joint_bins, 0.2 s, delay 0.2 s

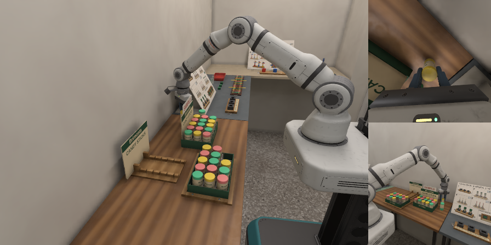R joints 27 54 76 0 50 -65, 644 -295 58, 0 0 -100, 62 -78 0, 35. Torso joints 539. Base. Camera 441 801 569, 16 -88 -45, -99 -16 -4

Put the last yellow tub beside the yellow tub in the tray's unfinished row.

127 115 131 128 138 129 67 128 128 128 128
